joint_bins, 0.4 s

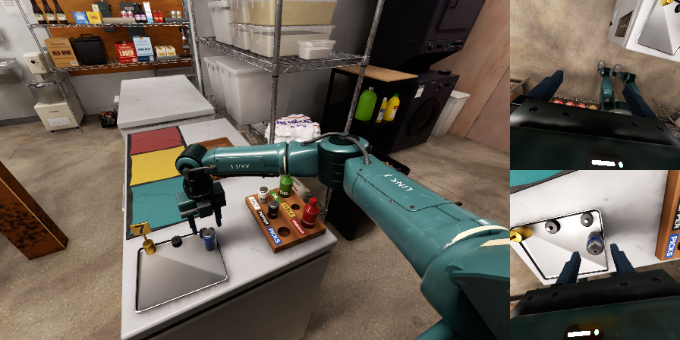R joints 81 19 -94 75 -96 82 -124, 527 -77 939, 0 -1 -100, 0 -100 1, 55. L joints 131 73 -104 122 -67 105 -129, 334 311 1184, 0 -1 -100, 1 -100 1, 110. Torso joints 464. Base. Head -24 36. Camera 110 -36 1408, 74 -33 -58, -41 -91 0

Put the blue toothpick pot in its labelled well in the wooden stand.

127 128 128 128 128 127 128 128 128 128 128 128 128 128 128 255 128 128 128 128 128 128
